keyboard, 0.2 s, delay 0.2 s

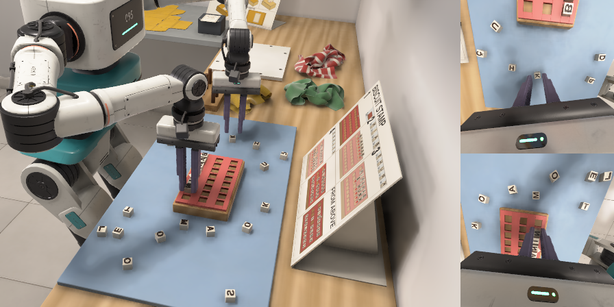R -65 604 779, 0 100 0, -98 0 21, 17. L 42 606 1062, 0 100 0, -100 0 -4, 27. Base. Camera 664, 3 55 84, 100 -5 0

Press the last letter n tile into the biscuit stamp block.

R> f9 x17 L> a1 f8 w1
